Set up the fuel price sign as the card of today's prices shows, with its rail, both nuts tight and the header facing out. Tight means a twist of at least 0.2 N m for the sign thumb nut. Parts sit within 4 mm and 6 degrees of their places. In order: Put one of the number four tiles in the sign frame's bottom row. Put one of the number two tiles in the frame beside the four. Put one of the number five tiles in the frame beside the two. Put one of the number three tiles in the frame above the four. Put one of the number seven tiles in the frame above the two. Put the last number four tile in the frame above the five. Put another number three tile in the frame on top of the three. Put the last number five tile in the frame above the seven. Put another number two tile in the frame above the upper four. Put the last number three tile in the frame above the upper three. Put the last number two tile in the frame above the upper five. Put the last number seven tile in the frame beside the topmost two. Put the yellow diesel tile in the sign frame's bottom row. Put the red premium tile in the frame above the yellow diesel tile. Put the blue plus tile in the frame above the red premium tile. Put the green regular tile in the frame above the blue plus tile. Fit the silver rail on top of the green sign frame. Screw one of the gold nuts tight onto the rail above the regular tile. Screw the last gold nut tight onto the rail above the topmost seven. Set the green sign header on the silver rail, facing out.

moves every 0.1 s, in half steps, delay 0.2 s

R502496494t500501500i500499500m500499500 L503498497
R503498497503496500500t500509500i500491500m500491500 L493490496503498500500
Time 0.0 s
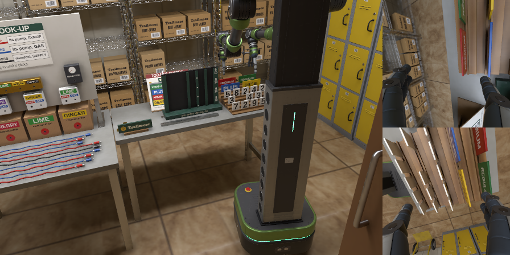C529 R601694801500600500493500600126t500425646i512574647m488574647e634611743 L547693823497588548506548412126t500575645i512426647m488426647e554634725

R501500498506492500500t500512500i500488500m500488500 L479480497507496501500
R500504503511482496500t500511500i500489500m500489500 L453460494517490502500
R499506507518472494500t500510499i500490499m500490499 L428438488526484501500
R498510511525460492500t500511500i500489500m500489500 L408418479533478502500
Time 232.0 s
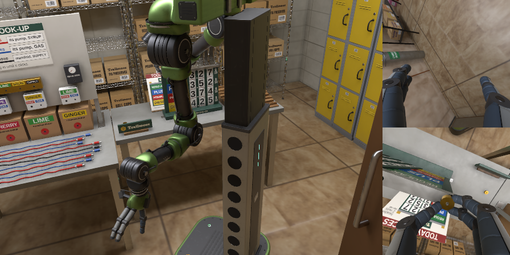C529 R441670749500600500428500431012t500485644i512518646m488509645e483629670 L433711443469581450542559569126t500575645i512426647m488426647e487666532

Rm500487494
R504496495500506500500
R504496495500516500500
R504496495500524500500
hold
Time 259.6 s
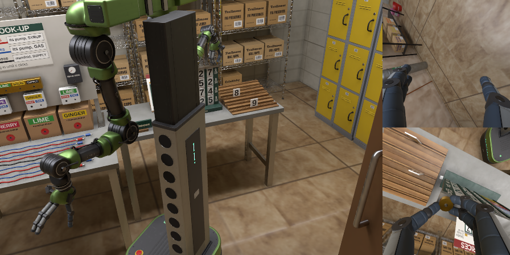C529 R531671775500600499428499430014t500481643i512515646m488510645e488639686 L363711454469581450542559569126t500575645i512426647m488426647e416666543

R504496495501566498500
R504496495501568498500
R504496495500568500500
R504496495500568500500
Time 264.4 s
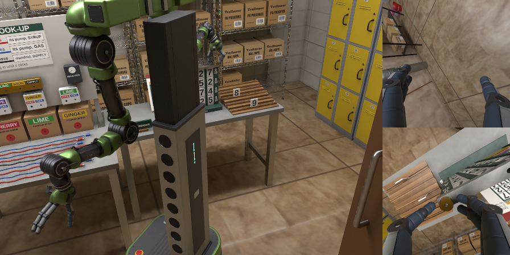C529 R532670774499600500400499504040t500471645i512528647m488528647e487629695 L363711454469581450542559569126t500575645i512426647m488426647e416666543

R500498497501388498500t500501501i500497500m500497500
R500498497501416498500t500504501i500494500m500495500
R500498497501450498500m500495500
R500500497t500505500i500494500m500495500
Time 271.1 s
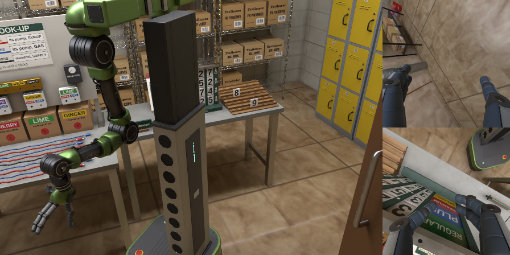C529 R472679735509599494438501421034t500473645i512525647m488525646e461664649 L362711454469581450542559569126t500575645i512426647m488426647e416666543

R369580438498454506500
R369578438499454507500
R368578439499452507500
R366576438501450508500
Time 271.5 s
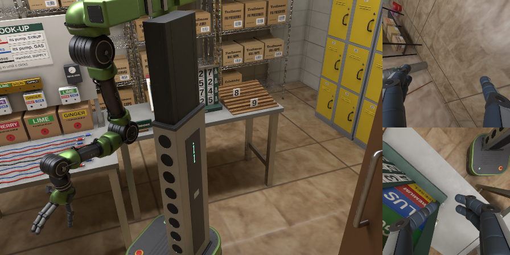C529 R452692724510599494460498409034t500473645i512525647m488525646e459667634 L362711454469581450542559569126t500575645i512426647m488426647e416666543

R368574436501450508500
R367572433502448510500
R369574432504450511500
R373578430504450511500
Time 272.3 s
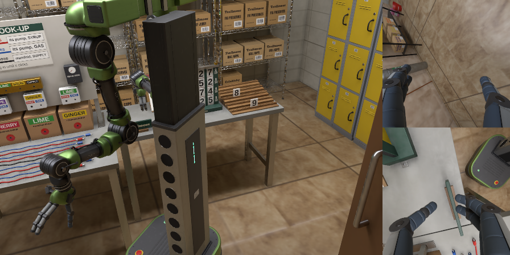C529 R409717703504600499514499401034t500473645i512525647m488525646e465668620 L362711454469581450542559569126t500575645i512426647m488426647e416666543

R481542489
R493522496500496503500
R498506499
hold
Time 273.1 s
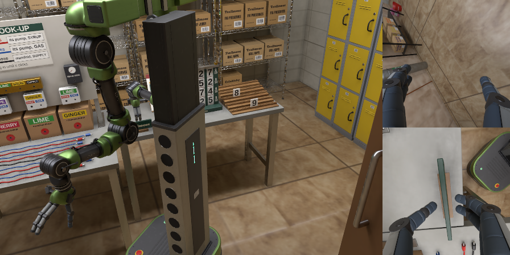C529 R400729697500600500527500404034t500473645i512525647m488525646e466668619 L362711454469581450542559569126t500575645i512426647m488426647e416666543

R500500503
hold
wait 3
R503510500
R503524500
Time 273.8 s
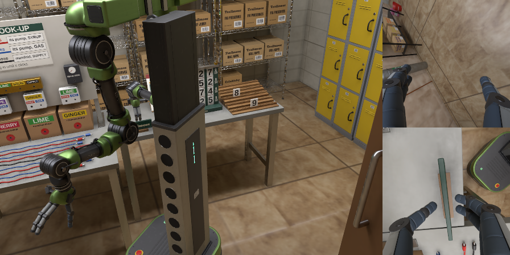C529 R400729697500600500527500404034t500473645i512525647m488525646e465668619 L362711454469581450542559569126t500575645i512426647m488426647e416666543

R502544501
R502554501
R502554501500498503500
R503546503t500503500i500496500m500497500
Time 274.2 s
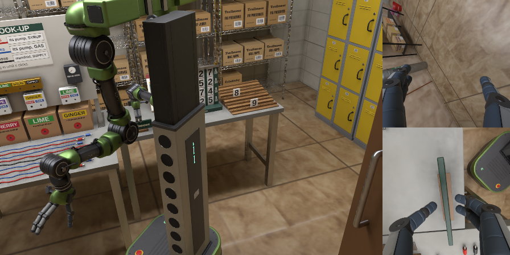C529 R400733697501600500527500404034t500473645i512525647m488525646e465668619 L362711454469581450542559569126t500575645i512426647m488426647e416666543

R502538501t500504500m500496500
R503532500t500502500i500498500m500499500
R501524498t500512496i500491497m500491498
R501514498t500504500i500495500m500496500
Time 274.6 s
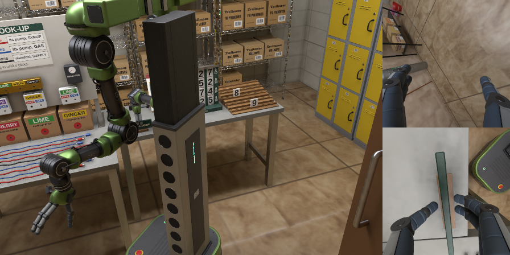C529 R400741698499600500528500404029t500476645i512522647m488522646e464668620 L362711454469581450542559569126t500575645i512426647m488426647e416666543

hold
Rt500500502i500498501m500498501
Rt500502501i500496500m500497501
Rt500504500i500495500m500496500
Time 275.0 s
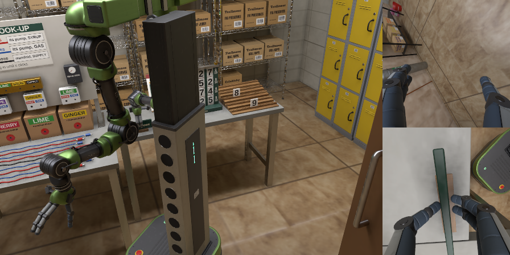C529 R400744698499600500528500404019t500481645i512517646m488518646e464668621 L362711454469581450542559569126t500575645i512426647m488426647e416666543

R503500500t500504500i500496500m500496500
Rt500504500i500496500m500495500
Rt500504500i500495500
Rt500499500i500501500m500495500
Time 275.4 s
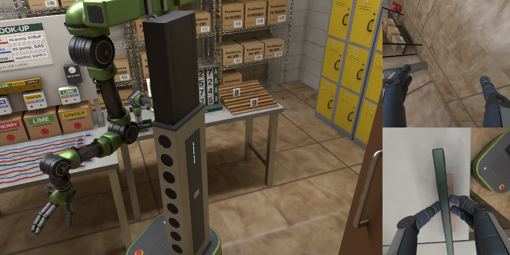C529 R400744698499600500528500404011t500485645i512513647m488514646e464668621 L362711454469581450542559569126t500575645i512426647m488426647e416666543

Rt500506498i500495498m500495498
Rt500517492i500486494m500487494
Rt500527485i500478490m500480490
Rt500528484i500478489m500479489
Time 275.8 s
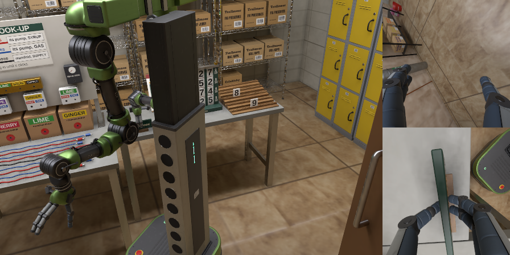C529 R400744698499600500528500404008t500486645i512512646m488512647e464668621 L362711454469581450542559569126t500575645i512426647m488426647e416666543

R500498500i500478489m500479489
R500492500t500526485i500477489m500478489
R500478500
R500458500
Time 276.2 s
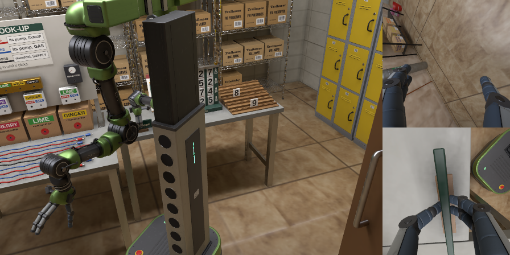C529 R400744698499600500528500404005t500488644i512511646m488511646e464668621 L362711454469581450542559569126t500575645i512426647m488426647e416666543

R500432500
R495410506
R487390518503500503500
R477386527505500504500
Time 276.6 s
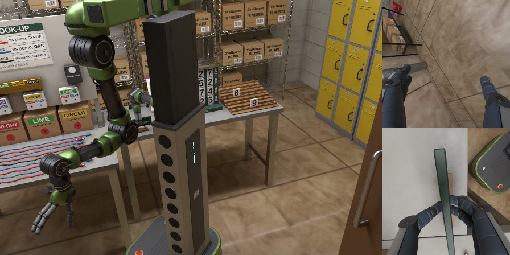C529 R400737698499600500528500404005t500488644i512511646m488511646e465668620 L362711454469581450542559569126t500575645i512426647m488426647e416666543

R473390535505500507500
R473408532505500507500
R479430527503500505500
R484452518
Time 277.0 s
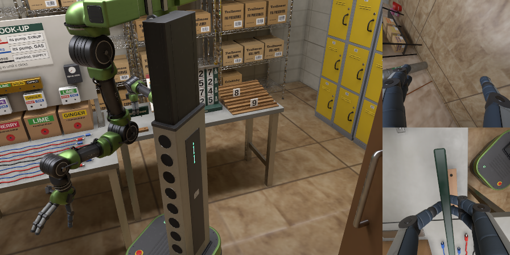C529 R396719702497600503528503404005t500488644i512511646m488511646e463668621 L362711454469581450542559569126t500575645i512426647m488426647e416666543

R494472510
hold
hold
hold
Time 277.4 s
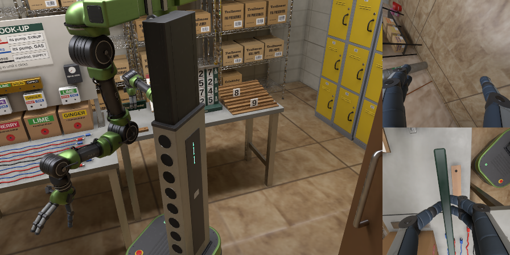C529 R394712705495600504528505404005t500488644i512511646m488511646e461668624 L362711454469581450542559569126t500575645i512426647m488426647e416666543

R501498498
hold
B498497500
B493492500
B486485500
R507498501500500503500 B479479500
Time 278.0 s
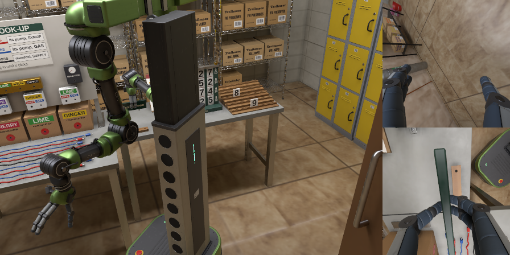C529 R394712705496600504528505404005t500488644i512511646m488511646e461668624 L363711454469581450542559569126t500575645i512426647m488426647e416666543

B474473500
B469467500
B464461501
B460457501
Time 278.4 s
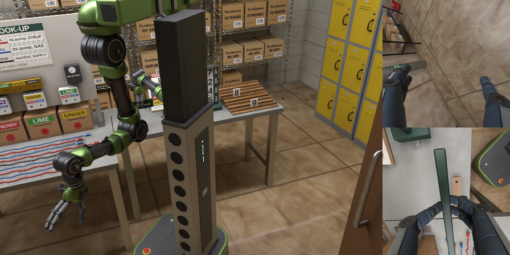C529 R406712709495600504528505404005t500488644i512511646m488511646e472668627 L375711458469581450542559569126t500575645i512426647m488426647e427666546

B456454500
B453451500
B451448500
B449446500
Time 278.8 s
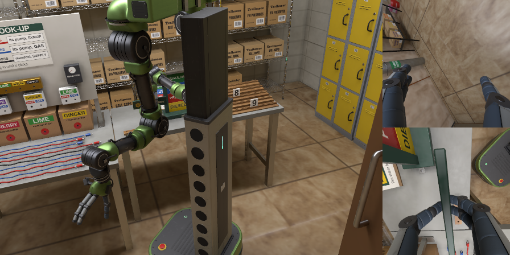C529 R433712717495600504528505404005t500488644i512511646m488511646e501668636 L402711466469581450542559569126t500575645i512426647m488426647e456666555

Rt500525486i500477488m500478488 B448445500
B448445500
B450446500
B451448500
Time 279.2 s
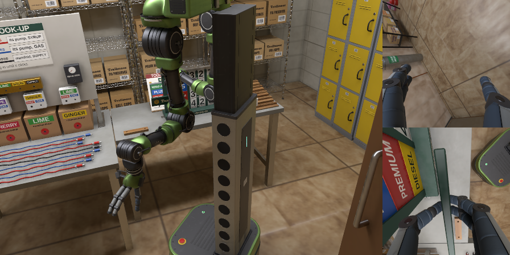C529 R459712724495600504528505404005t500488644i512511646m488511646e522668642 L428711473469581450542559569126t500575645i512426647m488426647e478666561

B453450501
B456453501
B460457500
B464462500
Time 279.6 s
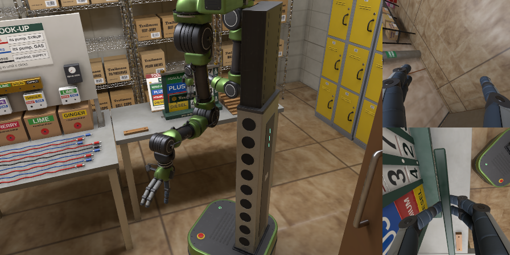C529 R486712733494600504528505404005t500488644i512511646m488511646e550668651 L456711482469581450542559569126t500575645i512426647m488426647e506666570

B468467500
B474472500
B480478500
B486485500
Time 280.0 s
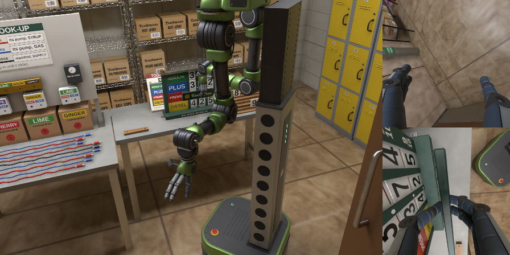C529 R507712739494600504528505404005t500488644i512511646m488511646e572668657 L476711488469581450542559569126t500575645i512426647m488426647e527666576

B491492500
hold
hold
hold
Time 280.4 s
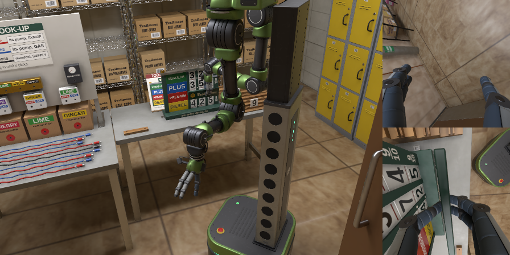C529 R514712741494600504528505404005t500488644i512511646m488511646e581668660 L484711490469581450542559569126t500575645i512426647m488426647e537666579

hold
hold
hold
hold
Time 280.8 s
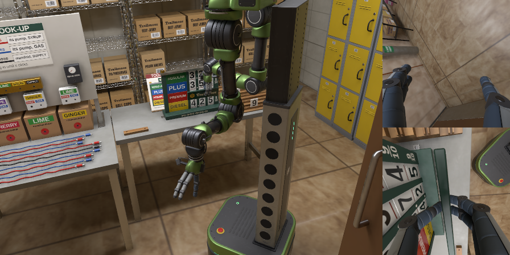C529 R513712741495600504528505404005t500488644i512511646m488511646e581668660 L483711489469581450542559569126t500575645i512426647m488426647e536666579

hold
hold
R497484500499502502500
R494466500495504503500
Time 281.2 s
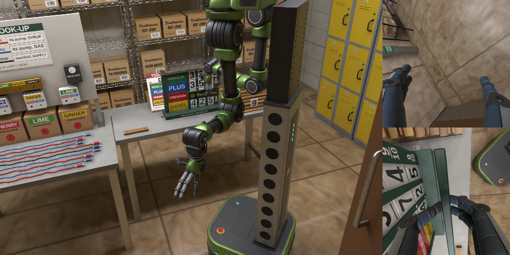C529 R514712741495600504528505404005t500488644i512511646m488511646e581668660 L483711490469581450542559569126t500575645i512426647m488426647e537666579

R487436502492506503500
R482410503488506505500
R476384503486508507500
R473366503484506510500
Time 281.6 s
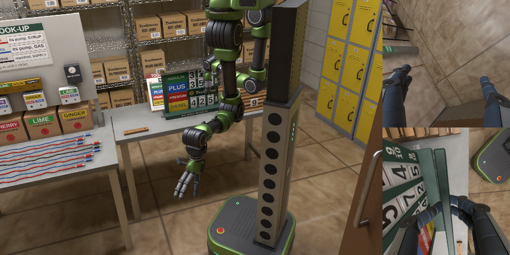C529 R512706741493600501526503404005t500488644i512511646m488511646e579668661 L483711490469581450542559569126t500575645i512426647m488426647e537666579

R474356509481504510500t500524487m500477488
R474354518479500509500
R473356535486496501500
R468364549492492493500
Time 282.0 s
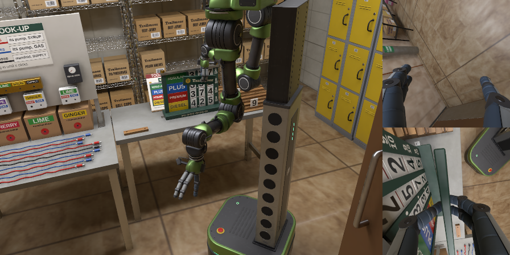C529 R507682742488599491523494403005t500488644i512511646m488511646e569666673 L483711489469581450542559569126t500575645i512426647m488426647e537666579

R465384562502490486500
R465408568506490484500
R471444562507492485500
R478476550
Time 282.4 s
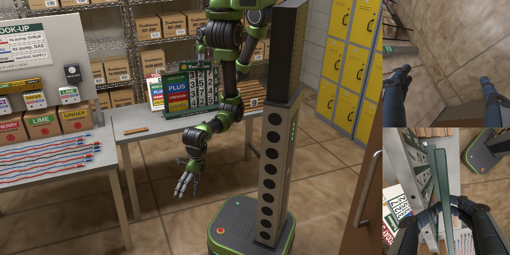C529 R502664750493599488527491404005t500488644i512511646m488511646e558660685 L483711490469581450542559569126t500575645i512426647m488426647e537666579

R490496531502498494500
hold
hold
hold
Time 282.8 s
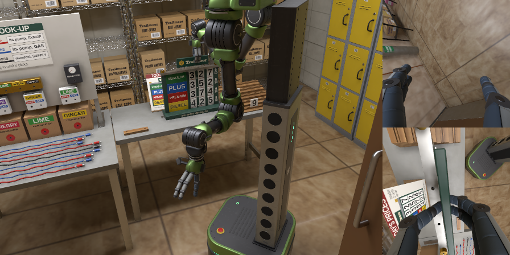C529 R498660758499600491529491405005t500488644i512511646m488511646e551655694 L483711490469581450542559569126t500575645i512426647m488426647e536666579

R501498498502500501500
hold
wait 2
R501496498
hold
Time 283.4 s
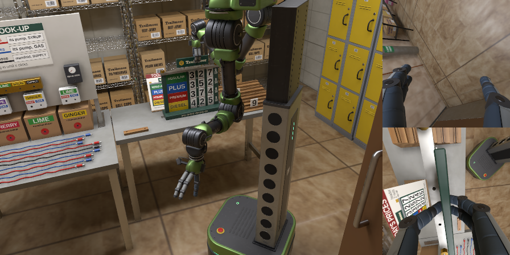C529 R498660758499600491529492405005t500488644i512511646m488511646e550655694 L483711490469581450542559569126t500575645i512426647m488426647e537666579

hold
R501496496
hold
R503496497i500476487
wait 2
R502498501
R500500506
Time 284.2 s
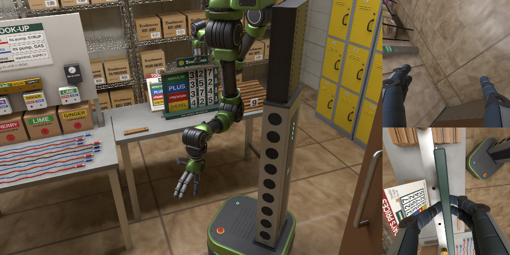C529 R498660758499600491529492405005t500488644i512511646m488511646e550655694 L483711490469581450542559569126t500575645i512426647m488426647e537666579

R498502509
R498502511502500501500
R498502511
R500502513
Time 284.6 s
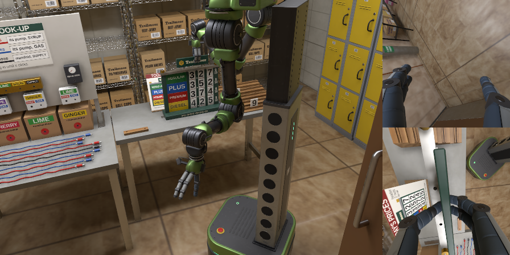C529 R498661759499600491529492405005t500488644i512511646m488511646e550654695 L483711490469581450542559569126t500575645i512426647m488426647e537666579

R500502513503502500500
R500502513
R497502513
R498502511502500501500
